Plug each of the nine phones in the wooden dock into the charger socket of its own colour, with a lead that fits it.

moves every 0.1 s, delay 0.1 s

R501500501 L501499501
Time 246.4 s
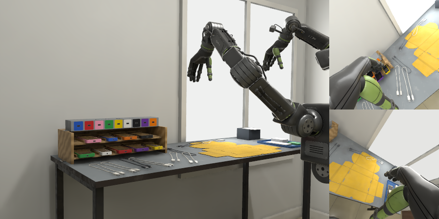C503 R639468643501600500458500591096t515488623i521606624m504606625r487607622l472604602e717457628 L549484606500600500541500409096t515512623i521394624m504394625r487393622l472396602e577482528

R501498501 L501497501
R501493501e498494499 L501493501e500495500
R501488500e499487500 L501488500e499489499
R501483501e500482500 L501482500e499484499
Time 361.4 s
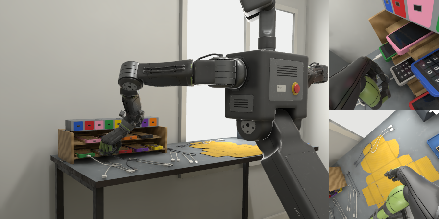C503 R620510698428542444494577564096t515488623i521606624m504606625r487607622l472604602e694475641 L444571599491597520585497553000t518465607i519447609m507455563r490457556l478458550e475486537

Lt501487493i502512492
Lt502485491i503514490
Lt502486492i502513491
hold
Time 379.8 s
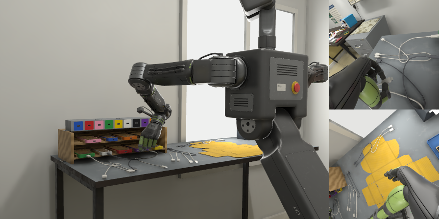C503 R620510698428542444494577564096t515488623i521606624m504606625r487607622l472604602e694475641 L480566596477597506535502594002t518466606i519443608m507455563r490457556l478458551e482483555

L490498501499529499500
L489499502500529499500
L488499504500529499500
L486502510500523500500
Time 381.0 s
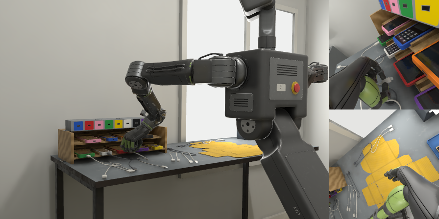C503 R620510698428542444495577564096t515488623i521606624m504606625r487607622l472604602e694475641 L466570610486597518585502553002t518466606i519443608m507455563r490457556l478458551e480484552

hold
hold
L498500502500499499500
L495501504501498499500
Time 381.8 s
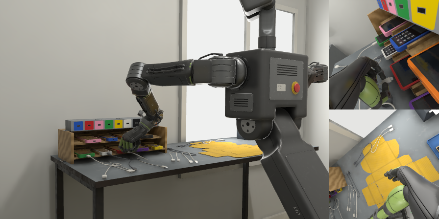C503 R620510698428542444495577564096t515488623i521606624m504606625r487607622l472604602e694475641 L463571613488597519583500555002t518466606i519443608m507455563r490457556l478458551e481486554

hold
L498499501
L496499503499500500500
L497500503498498501500
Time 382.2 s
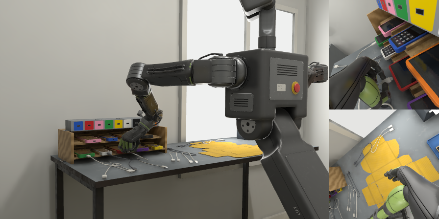C503 R620510698428542444494577564096t515488623i521606624m504606625r487607622l472604602e694475641 L463571613488597519583500555002t518466606i519443608m507455563r490457556l478458551e481486554

L499499502498496503500
L499499503500496501500t501492496i501509494
L498499502502496498500t501490495i501511493
L498499501502497497500t502489494i502512492
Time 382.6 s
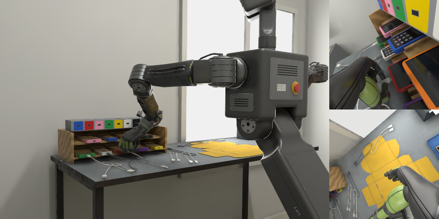C503 R620510698428542444494577564096t515488623i521606624m504606625r487607622l472604602e694475641 L462571614486598517580501560002t518466606i518443608m507455563r490457556l478458551e483487557

Lt502487493i503514491
L499499500t502485492i503515490
Li502515490
L499499500501499500500
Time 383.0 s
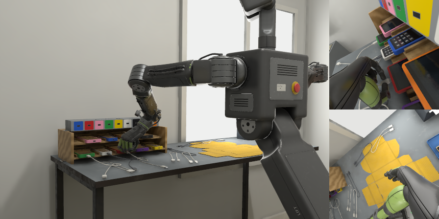C503 R620510698428542444494577564096t515488623i521606624m504606625r487607622l472604602e694475641 L462571615487598517579500561002t517466607i519444608m507455563r490457556l478458551e483487557

L499499501502495498500t503484491
L499499501502492497500
L499499502500494500500
L498499502498497503500
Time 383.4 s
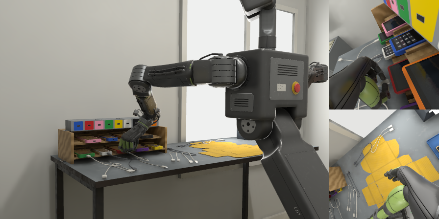C503 R620510698428542444494577564096t515488623i521606624m504606625r487607622l472604602e694475641 L462571615488598518574497567002t517467607i519444607m507455563r490457556l478458551e483487557

hold
hold
hold
L499499498501505500500
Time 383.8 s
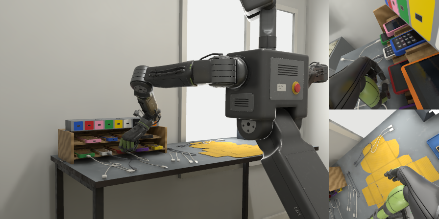C503 R620510698428542444494577564096t515488623i521606624m504606625r487607622l472604602e694475642 L462571615486598515573500568002t517467607i519444607m507455563r490457556l478458551e484488559

L501499495501509500500
L502500493500510500500
L503500492500510500500t502486491i501508496
L502498494500506500500t500493494i499498505r500499499l500500499
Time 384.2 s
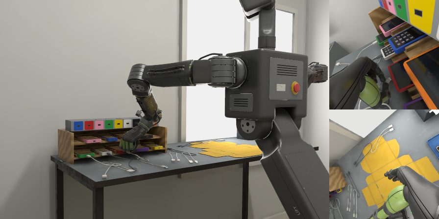C503 R619510698428542444495577564096t515488623i521606624m504606625r487607622l472604602e694475641 L463571614488598518581500558000t519464608i521454599m507455563r490457556l478458551e482487556

L501498497t500493495i499498507
Lt500490494i499500506
Lt499493499i498496507m499502512r500503511l501503509
hold
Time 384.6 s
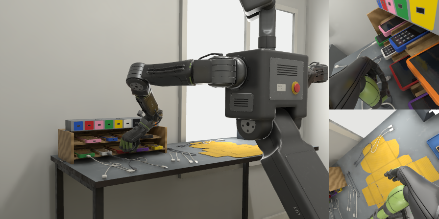C503 R620510698428542444494577564096t515488623i521606624m504606625r487607622l472604602e694475641 L463571613488598518583500555000t518462607i520450606m507456565r490458558l478459552e481486554

Lt500497498i500501500r500502508
Lt502491494i502508496m500499500r499500500l500500501
L500494497502500501500t501493494i501506496m500499499r500500498
L500485493505499503500t501501499i500497499r500500499
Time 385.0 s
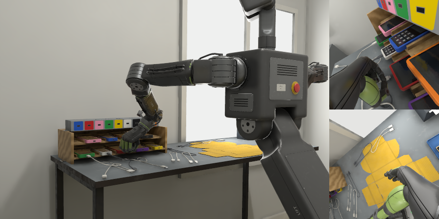C503 R620510698428542444495577564096t515488623i521606624m504606625r487607622l472604602e694475641 L463570612488597519583500555000t517460606i519450607m506457572r490460564l479461558e481485553

L501482490507497505500t500509500i498487501m500500502r500500501l500500501
L501486488508497506500t500513502i498484502r500500502
L501496488508497506500
L500506489507497505500t500505500
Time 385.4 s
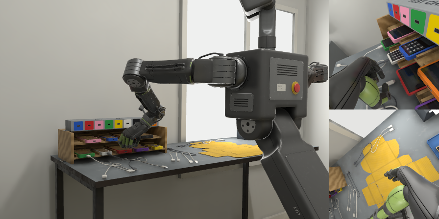C503 R620510698428542444494577564096t515488623i521606624m504606625r487607622l472604602e694475641 L463564609480594528581500558009t517470607i518436608m506457574r490460566l478461559e478482548

L500513491506498504500
L501515492506498504500i500500499
L501512494504499503500
hold
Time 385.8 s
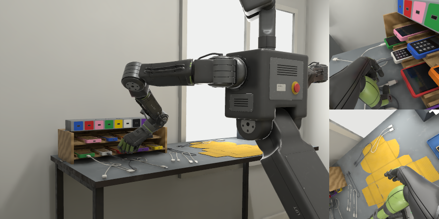C503 R620510698428542444494577564096t515488623i521606624m504606625r487607622l472604602e694475641 L463570606473589535579500561013t517473607i518434608m506457574r490460566l478461559e478486546

hold
L500499499
hold
L497502502498500498500
L494507506494500495500
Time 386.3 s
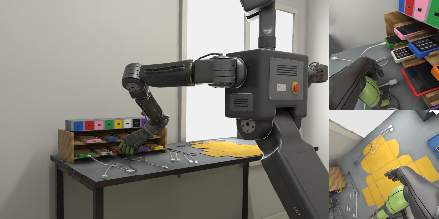C503 R620510698428542444494577564096t515488623i521606624m504606625r487607622l472604602e694475641 L463571605472589536579500561013t518473607i518434607m506457574r490460566l478461559e478487545

L492511508493500494500
L493513506494500495500
L495511504495500497500
L498508501
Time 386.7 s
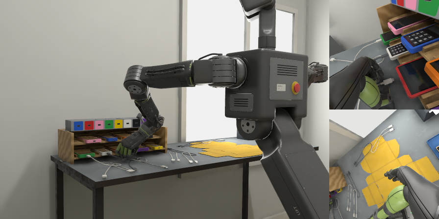C503 R620510698428542444495577564096t515488623i521606624m504606625r487607622l472604602e694475641 L461576608479594527579500561013t518473607i518434607m506457574r490460566l478461559e479489550

L500507499
L500506498
L500504498
hold
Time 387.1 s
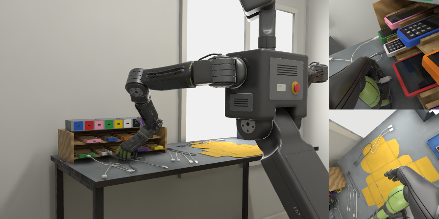C503 R620510698428542444495577564096t515488623i521606624m504606625r487607622l472604602e694475641 L460579609480595525579500561013t518473606i518434607m506457574r490460566l478461559e480491552

hold
hold
Lt499495500i500505500
hold
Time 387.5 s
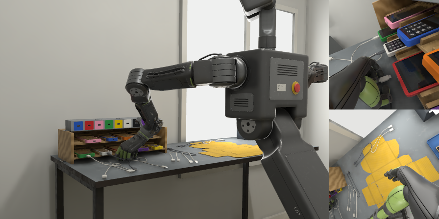C503 R620510698428542444494577564096t515488623i521606624m504606625r487607622l472604602e694475641 L461579609480595526579500561012t518472606i518434607m506457574r490460566l478461559e480491552

Lt500496500
Lt500497500i501505500
Li501505500
Lt500497500i501505500
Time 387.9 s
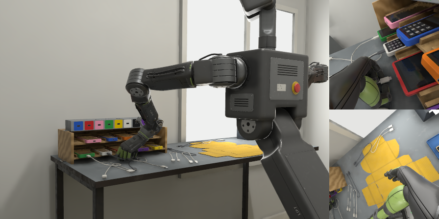C503 R620510698428542444494577564096t515488623i521606624m504606625r487607622l472604602e694475641 L461579609480595526579500561007t518469606i518439608m506457574r490460566l478461559e480491552

Lt499496500i500505500
L499501498i500505500
Lt500498499i500502499
Lt500494497i501506496m500500498r500500498l501500498
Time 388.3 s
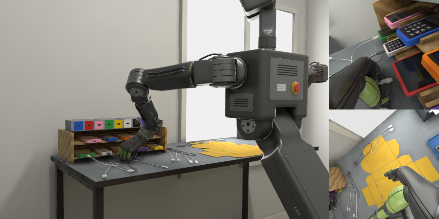C503 R620510698428542444494577564096t515488623i521606624m504606625r487607622l472604602e694475641 L461579609480595526579500561002t518467607i518444609m506457574r490460566l478461559e480491552

Lt501489495i502510494m500500497r500500497
Lt501489495i502511494m500500497l501500497
L500500498m500500497r500500497
L500497497t501489495m500500497r500500497l501500498
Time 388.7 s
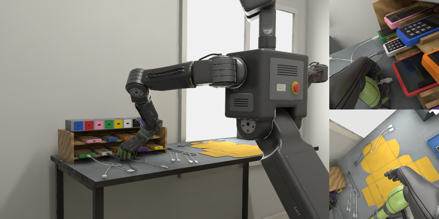C503 R620510698428542444494577564096t515488623i521606624m504606625r487607622l472604602e694475641 L460579609480595526579500561001t518466606i519444608m506457571r490460563l479461557e480491552

L501493495m500500497r500500497l500500498
L502488494t501493497i502508496m500500497r500500497l500500498
L503486495t500495498i501506497m500500497l500500498e498488498
L503485497m500500497r500499497l500499498e498489497
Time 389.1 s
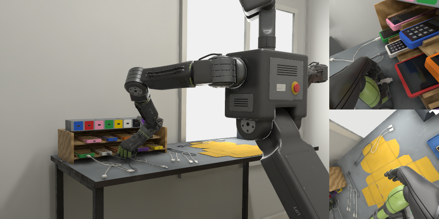C503 R620510698428542444495577564096t515488623i521606624m504606625r487607622l472604602e694475641 L461576607480595525579500561001t518466606i519444608m506456567r490460560l479461554e479488550

L501484498m500500497l500499498e498490496
L499490499m500499498
L499496499
Lm500499499r499499499l500499499
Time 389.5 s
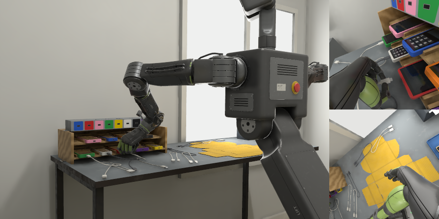C503 R620510698428542444494576564096t515488623i521606624m504606625r487607622l472604602e694474641 L462571607480595526579500561001t517466606i519444608m506456564r490459557l479460552e479485549

hold
L501499498t501494497r500499499l500499499
L508496493t501493497i502508496r500498499
L515492487499499501500t501493496
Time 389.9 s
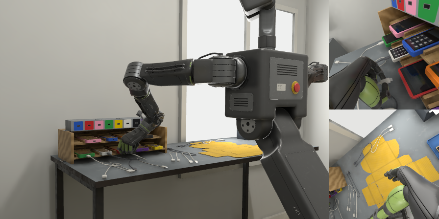C503 R620510698428542444495577564096t515488623i521606624m504606625r487607622l472604602e694475641 L463571606480595525579500561001t518466606i519444608m506455563r490458556l478459551e479485548

L519490485498498501500
L518491488498498500500t501492496i501509495
L510495498i500508495
L502500507499499501500
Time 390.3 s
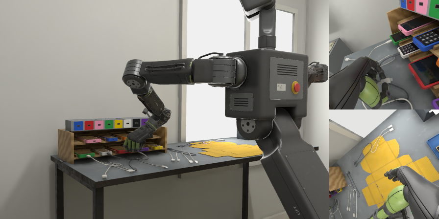C503 R620510698428542444494577564096t515488623i521606624m504606625r487607622l472604602e694475641 L470567602479595523578502563001t518466606i519444608m506455563r490457556l478458551e478483548

L495504512
L491505515
L490505514
L491504511
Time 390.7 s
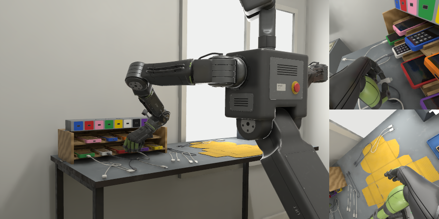C503 R620510698428542444495577564096t515488623i521606624m504606625r487607622l472604602e694475641 L467570608478595521577504564001t518466606i518444608m506455563r490457556l478458551e480485552

L495502506
hold
hold
L497499502499501499500
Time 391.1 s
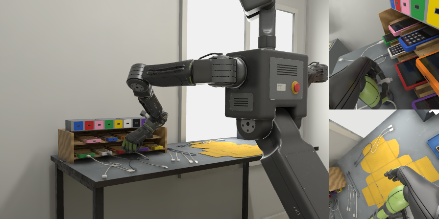C503 R620510698428542444495577564096t515488623i521606624m504606625r487607622l472604602e694475641 L466571610478595522577503563001t518466606i518444608m506455563r490457556l478458551e481486554

L494500505498501498500
L494500506498501498500
L495500504498500498500
L497500502
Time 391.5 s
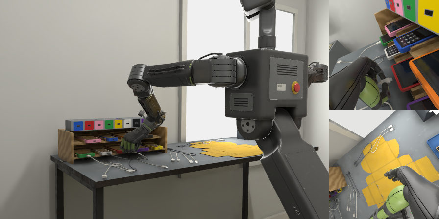C503 R620510698428542444495577564096t515488623i521606624m504606625r487607622l472604602e694475641 L464571613481596519578503562001t518466606i518444608m506455563r490457556l478458551e482487556

hold
hold
L499499500498501499500
L497499502497500499500
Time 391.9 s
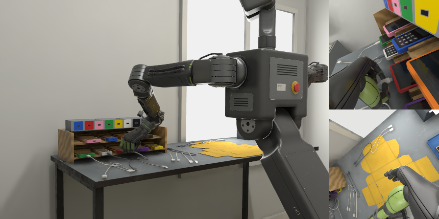C503 R620510698428542444495577564096t515488623i521606624m504606625r487607622l472604602e694475641 L463571613481597518578503562001t518466606i518444608m506455563r490457556l478458551e483487557

L498499503497498501500
L499499502497496503500
L498499502500496501500t501491496i502510495
L498499502502496498500t501490495i502511494
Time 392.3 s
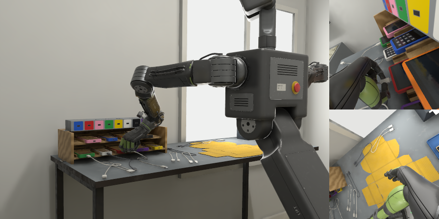C503 R620510698428542444494577564096t515488623i521606624m504606625r487607622l472604602e694475641 L463571614480597513576507565001t517466606i518444608m506455563r490457556l478458551e485488560

L498499502502497498500t502488494i503513493
L498499501t503487493i503514491
Lt503485492i503515490
Li503516490
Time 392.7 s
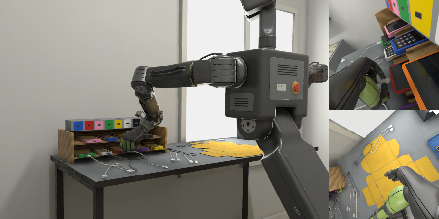C503 R620510698428542444494577564096t515488623i521606624m504606625r487607622l472604602e694475641 L462571615481597514574505567001t516465606i519444608m506455563r490457556l478458551e485488560

L498499501501500499500t504482490i504518488
L498500502502498498500t504481489i504519487
L497500503503496497500i504520486
L497500503503495496500
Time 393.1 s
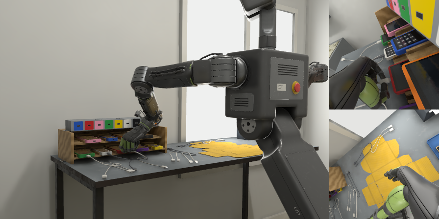C503 R620510698428542444494577564096t515488623i521606624m504606625r487607622l472604602e694474641 L462571615483597515572502569000t516465606i519444608m506455563r490457556l478458551e485489560

L496500503503495496500
L496500504502496497500i504519487
L496500504
L496500504501499499500
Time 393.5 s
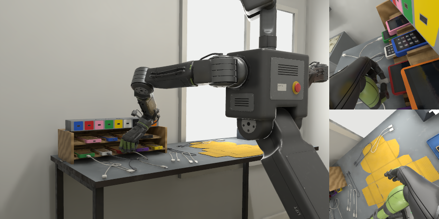C503 R620510698428542444494576564096t515488623i521606624m504606625r487607622l472604602e694474642 L462571615487598516568497573000t515465606i519445608m506455563r490457556l478458551e485489560

hold
L497500503501500500500t507481489
hold
hold
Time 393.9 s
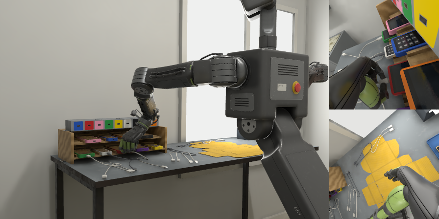C503 R620510698428542444494576564096t515488623i521606624m504606625r487607622l472604602e694474642 L462572616487598517567496574000t515465605i519445608m506455563r490457556l478458551e485489560

L498499501499504502500t507482490i504517489
L499499499498507504500t507483490
L499500498498508505500i503516490
L499500498498508504500t504487493i503512492
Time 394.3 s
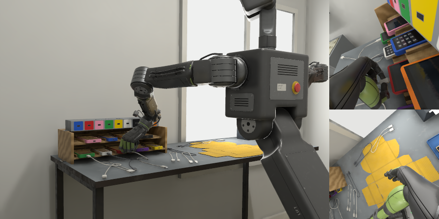C503 R620510698428542444495577564096t515488623i521606624m504606625r487607622l472604602e694474642 L462572615484597516572500569000t516465606i519445608m506455563r490457556l478458551e484489560

L499499499499505503500t501495498i501505498
Lt499501500i500499500
L499499499500500500500t499503501i500497500
Lt499505500i499496499
